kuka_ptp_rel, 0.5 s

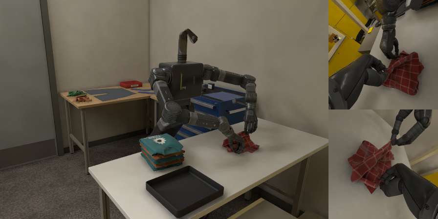R joints 62 20 -86 77 78 -41 -20, 480 41 814, 2 4 -100, 30 95 5, 0, tips 17 46 120, 21 58 124, 4 57 124, -13 56 122, -28 58 110. L joints 71 55 -87 107 72 -44 5, 460 164 907, 0 0 -100, -65 76 0, 0, tips 18 -46 121, 23 -59 126, 4 -55 124, -13 -52 122, -28 -53 109. Torso joints 341. Base. Camera 1322 -1121 1482, -77 57 -29, 59 81 2

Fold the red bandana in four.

R: PTP_REL {A1 0.05, A2 -0.08, A3 0.03, A4 -0.06, A5 0.01, A6 -0.05, A7 0.02}
R: SET_thumb({thumb_x 0.3, thumb_y 4.7, thumb_z -1.0})
R: SET_index({index_x -0.6, index_y -3.7, index_z -0.1})
R: SET_middle({middle_x 0.4, middle_y -3.1, middle_z -0.2})
R: SET_ring({ring_x 0.0, ring_y -4.1, ring_z 0.1})
R: SET_little({little_x -0.4, little_y -4.3, little_z 0.0})
